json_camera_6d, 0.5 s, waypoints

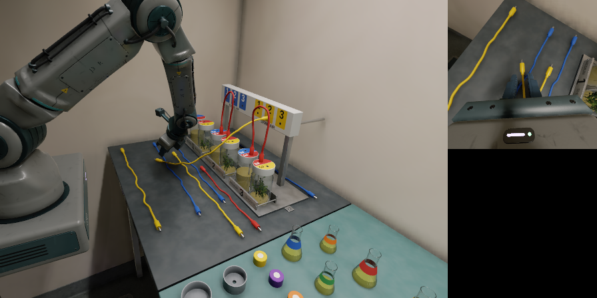R -228 8 939, -47 52 71, 47 -53 70, 21. Base. Camera 495, 6 -90 -43
{"arm": {"position": [-0.228, 0.008, 0.939], "rotation": [-0.742, -0.671, -0.004, 0.475, -0.530, 0.702], "gripper": 0.021}, "base": [0.000, 0.000, 0.000]}

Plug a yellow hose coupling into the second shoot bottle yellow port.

{"arm": {"position": [-0.235, 0.023, 0.959], "rotation": [-0.651, -0.758, -0.035, 0.488, -0.454, 0.745], "gripper": 0.028}, "base": [0.000, 0.000, 0.000]}
